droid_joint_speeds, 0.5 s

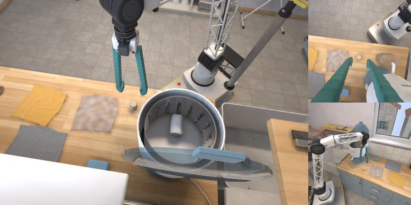R joints -3 13 79 0 87 -42, 780 44 220, -1 1 -100, -71 70 1, 80. Torso joints 190. Camera 995 444 913, -32 -35 -88, -80 60 5

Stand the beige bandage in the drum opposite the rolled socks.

[0.02, 0.02, 0.36, 0.00, -0.38, -0.02, 0.58, 0.000]
